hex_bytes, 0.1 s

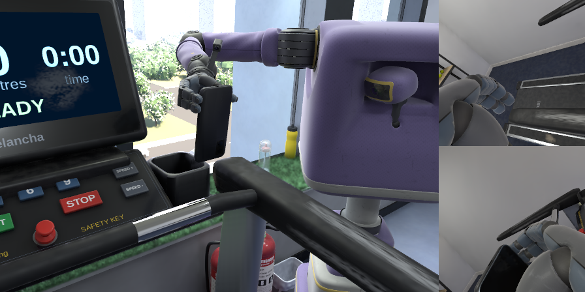R -7 160 683, 60 23 -77, -79 1 -62, 68, tips 16 0 106, 26 83 106, 7 83 106. L 372 42 538, 0 100 0, 14 0 99, 83, tips 17 11 104, 26 -92 107, 7 -92 107. Camera 1413, 1 35 94, 100 -2 0

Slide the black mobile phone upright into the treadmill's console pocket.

7BC8197227D985A8045CE800800800800800800800800800800800800800800800000800800800800800800800800800
